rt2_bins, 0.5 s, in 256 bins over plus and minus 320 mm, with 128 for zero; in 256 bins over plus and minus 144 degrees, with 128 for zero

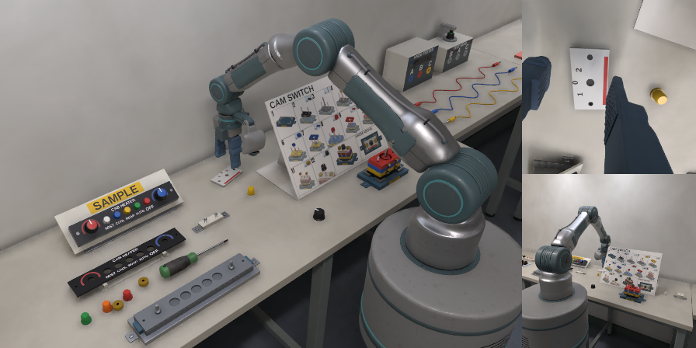R 663 183 58, -7 -2 -100, -98 -16 7, 62. Base. Camera -475 775 956, 69 -42 -59, -52 -86 0

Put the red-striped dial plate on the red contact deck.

0 125 131 129 128 129 138 79 128 128 128
